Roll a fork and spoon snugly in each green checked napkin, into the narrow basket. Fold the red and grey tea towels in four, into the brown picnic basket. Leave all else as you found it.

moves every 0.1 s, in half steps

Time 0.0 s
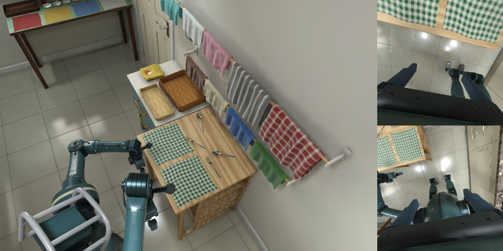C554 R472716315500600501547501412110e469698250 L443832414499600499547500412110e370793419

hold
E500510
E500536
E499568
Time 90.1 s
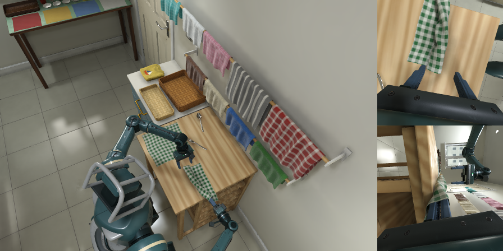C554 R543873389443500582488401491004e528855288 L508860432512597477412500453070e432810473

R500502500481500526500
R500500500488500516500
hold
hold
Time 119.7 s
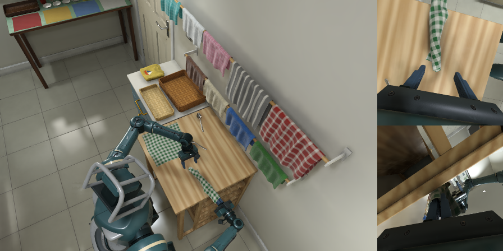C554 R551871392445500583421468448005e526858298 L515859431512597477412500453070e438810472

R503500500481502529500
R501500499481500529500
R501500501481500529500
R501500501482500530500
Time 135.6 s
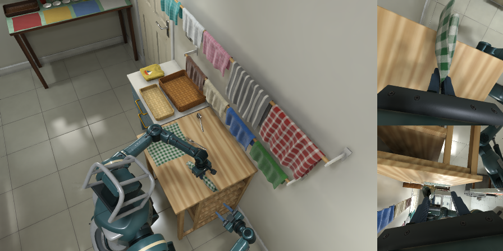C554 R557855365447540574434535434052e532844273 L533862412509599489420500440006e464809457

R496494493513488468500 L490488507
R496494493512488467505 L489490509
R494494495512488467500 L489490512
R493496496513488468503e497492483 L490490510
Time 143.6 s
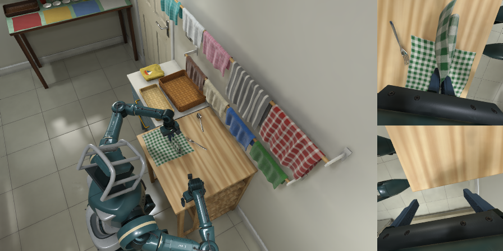C554 R519858377499600500588501547110e533820305 L485849471506599488412500453006e409804496

B500510500
B500509500
B500508500
B500507500
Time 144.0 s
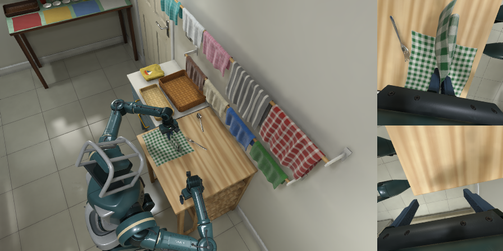C554 R517858380499600500588501547110e531820309 L483849474506599488412500453006e407804499

B500506500
B500505500
hold
hold
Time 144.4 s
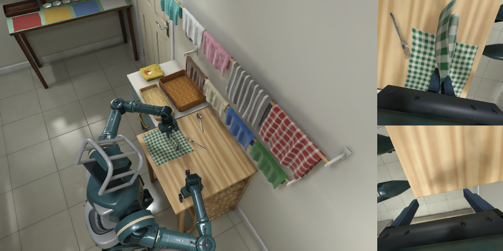C554 R516858382499600500588501547110e530820310 L482849476506599488412500453006e406804501

B500501500
B500502500
B500504500
B500505500
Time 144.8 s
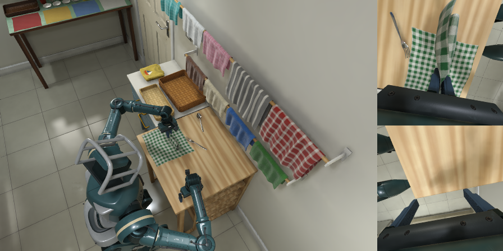C554 R515858382499600500588501547110e529820311 L482849477506599488412500453006e406804502

B500507500
B500508500
B500509500
B500509500
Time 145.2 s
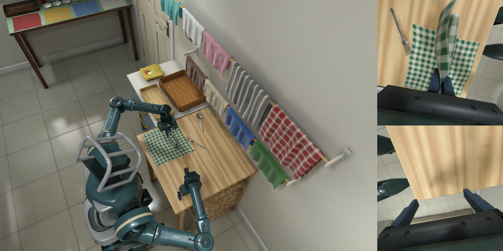C554 R514858385499600500588501547110e528820314 L480849480506599488412500453006e404804504

B500510500
B500511500
B500511500
B500510500
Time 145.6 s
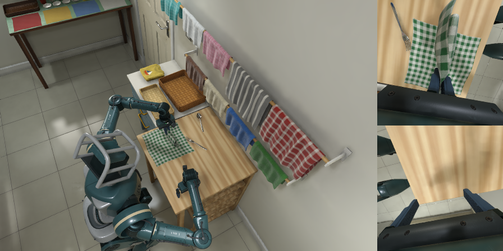C554 R512858389499600500588501547110e526820318 L478849484506599488412500453006e402804508

B500509500
B500509500
B500508500
B500507500
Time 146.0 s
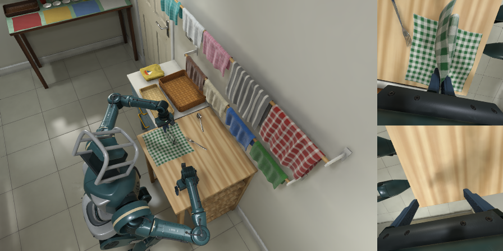C554 R510858393499600500588501547110e524820321 L476849487506599488412500453006e401804512

B500506500
B500504500
B500503500
hold
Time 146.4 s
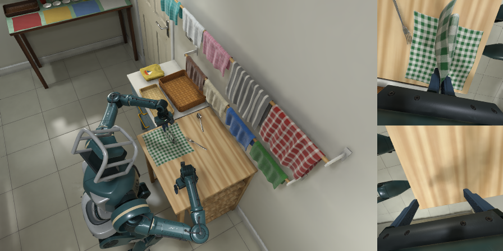C554 R509858394499600500588501547110e523820323 L475849489506599488412500453006e400804513

hold
B500502500
B500504500
B500506500
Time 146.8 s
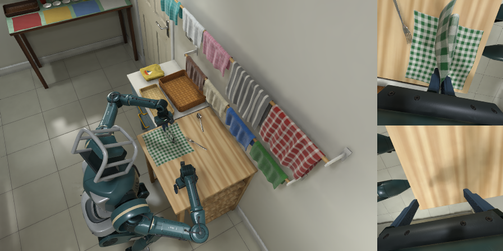C554 R509858395499600500588501547110e522820324 L475849490506599488412500453006e399804514

B500507500
B500508500
B500508500
B500509500
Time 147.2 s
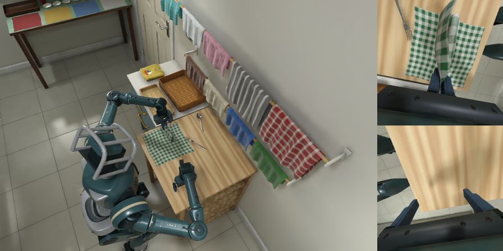C554 R507858398499600500588501547110e521820327 L474849492506599488412500453006e398804517

B500510500
B500511500
B500511500
B500510500
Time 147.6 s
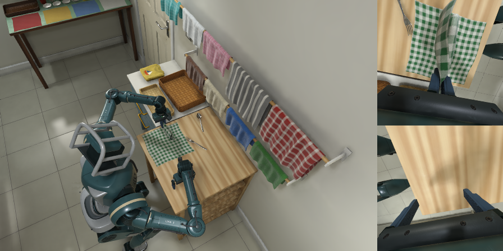C554 R505858402499600500588501547110e519820330 L471849496506599488412500453006e396804521

B500510500
B500509500
B500508500
B500507500
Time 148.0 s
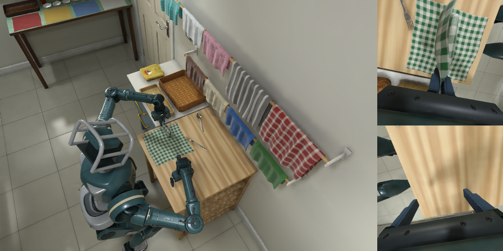C554 R503858405499600500588501547110e517820334 L470849500507599488412500453006e394804524

B500506500
B500504500
B500502500
hold
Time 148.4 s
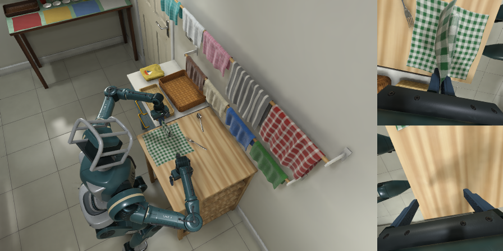C554 R502858407499600500588501547110e516820336 L469849501507599488412500453006e393804526

B500502500
B500503500
B500505500
B500507500
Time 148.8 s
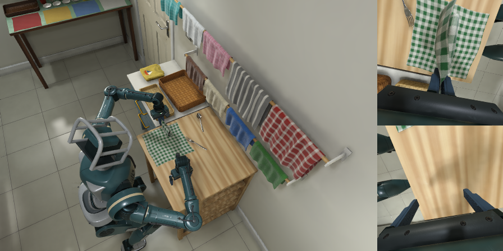C554 R502858408499600500588501547110e516820337 L468849502506599488412500453006e392804527

B500509500
B500509500
B500510500
B500510500
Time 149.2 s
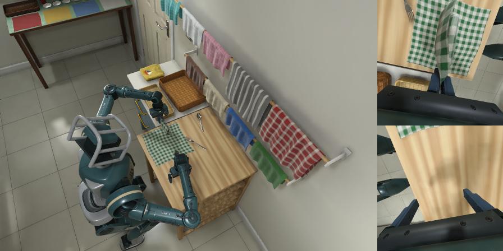C554 R500858411499600500588501547110e514820340 L466849506506599488412500453006e390804530

B500510500
B500509500
B500508500
B500506500
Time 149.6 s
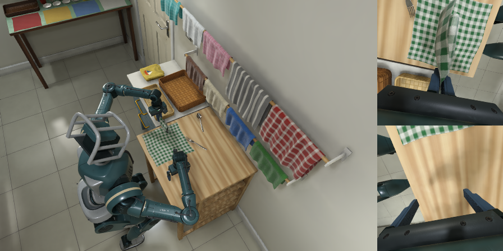C554 R498858415499600500588501547110e512820343 L465849509506599488412500453006e389804534

B500504500
hold
B506500500
B520500500
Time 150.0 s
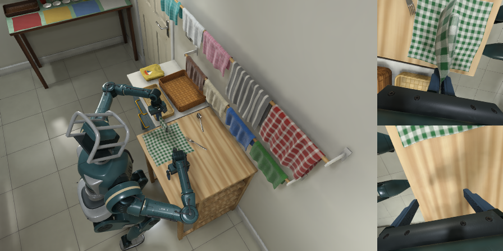C554 R498858416499600500588501547110e512820345 L464849510507599488412500453006e389804535

B536500501
R506504503500500500500 B544500501
B541500501
R499500499 B528500500
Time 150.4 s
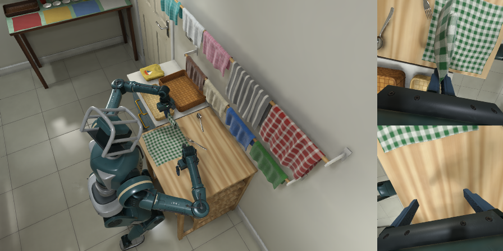C554 R513858424499600500588501547110e526820352 L479849518506599488412500453006e403804543

hold
hold
hold
hold
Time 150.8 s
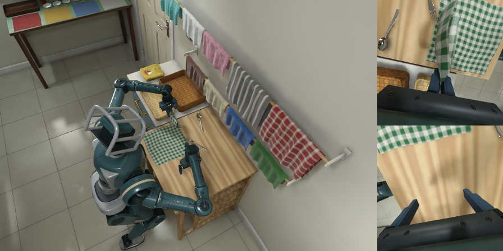C554 R515858425500600500588500547110e529820354 L481849519507599488412500453006e405804544

hold
hold
hold
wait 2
L497500506501500499500
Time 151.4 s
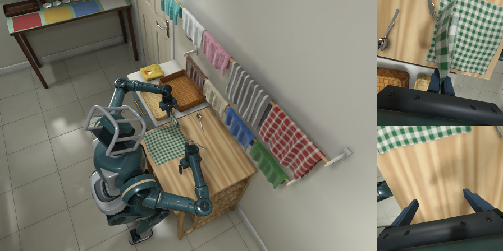C554 R515858425499600500588501547110e529820354 L481849520507599488412500453006e405804544

L495500514501500496500
L491500524501500496500
L487502534501500496500
L483502544503500497500
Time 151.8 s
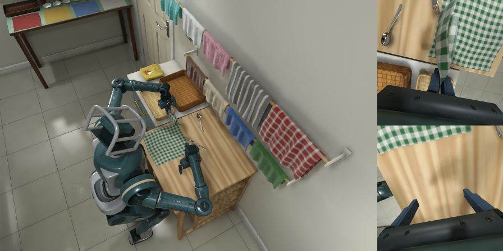C554 R515858425499600500588501547110e529820354 L479849524509599489412503453006e401805544

L479502552504500496500
L475502559504500496500
L473504563501500496500
L473504566501500496500
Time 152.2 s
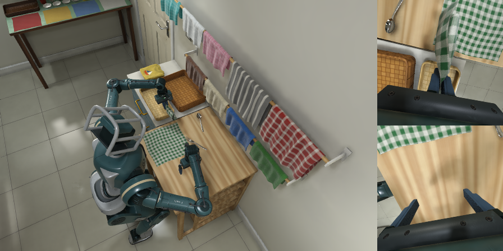C554 R515858425499600500588501547110e529820354 L474850536512599491412507453006e393806544

L471506569504500496500
L469506567504500496500
L472506564503500497500
L475506562503500497500
